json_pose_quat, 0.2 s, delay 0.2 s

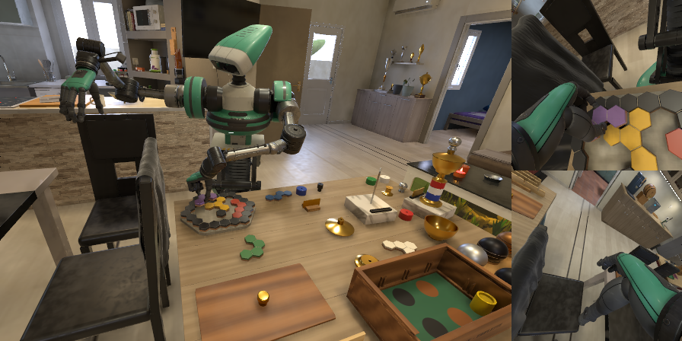R 465 -452 370, 0 0 -100, 100 0 0, 96, tips 15 -12 123, 21 106 124, 4 106 125, -13 107 122, -28 104 102. L 419 -117 54, 0 0 -100, 66 75 0, 18, tips 15 -25 124, 15 -70 125, 7 -45 62, -10 -42 56, -22 -42 51. Base. Camera 1247 59 551, -91 3 -41, 1 100 5
{"right": {"position": [0.465, -0.452, 0.370], "rotation": [0.000, -0.707, -0.707, -0.003], "gripper": 0.096, "thumb": [0.015, -0.012, 0.123], "index": [0.021, 0.106, 0.124], "middle": [0.004, 0.106, 0.125], "ring": [-0.013, 0.107, 0.122], "little": [-0.028, 0.104, 0.102]}, "left": {"position": [0.419, -0.117, 0.054], "rotation": [0.002, 0.353, 0.936, -0.001], "gripper": 0.018, "thumb": [0.015, -0.025, 0.124], "index": [0.015, -0.070, 0.125], "middle": [0.007, -0.045, 0.062], "ring": [-0.010, -0.042, 0.056], "little": [-0.022, -0.042, 0.051]}, "base": [0.000, 0.000, 0.000]}

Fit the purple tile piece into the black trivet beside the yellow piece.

{"left": {"position": [0.420, -0.118, 0.048], "rotation": [0.005, 0.349, 0.937, 0.004], "gripper": 0.002, "thumb": [0.016, -0.041, 0.120], "index": [0.017, -0.055, 0.121], "middle": [0.007, -0.044, 0.063], "ring": [-0.011, -0.042, 0.057], "little": [-0.021, -0.041, 0.052]}}
